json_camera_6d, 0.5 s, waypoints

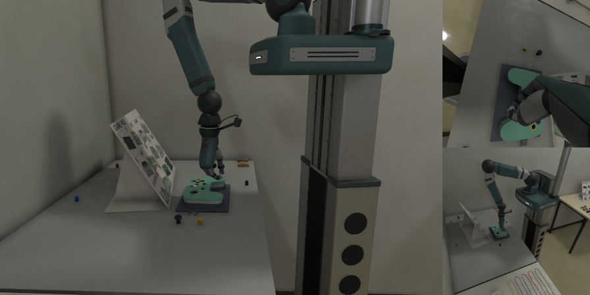R -6 86 1014, 36 67 65, -50 73 -47, 0, tips 15 37 124, 16 58 126, 7 45 63. Base. Camera 1178, -1 -97 -23
{"arm": {"position": [-0.006, 0.086, 1.014], "rotation": [0.785, 0.158, -0.599, -0.503, 0.728, -0.466], "gripper": 0.000, "thumb": [0.015, 0.037, 0.124], "index": [0.016, 0.058, 0.126], "middle": [0.007, 0.045, 0.063]}, "base": [0.000, 0.000, 0.000]}

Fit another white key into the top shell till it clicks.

{"arm": {"position": [-0.039, 0.081, 1.017], "rotation": [0.317, 0.410, -0.855, -0.880, 0.464, -0.103], "gripper": 0.000, "thumb": [0.017, 0.047, 0.121], "index": [0.017, 0.048, 0.122], "middle": [0.007, 0.045, 0.063]}, "base": [0.000, 0.000, 0.000]}
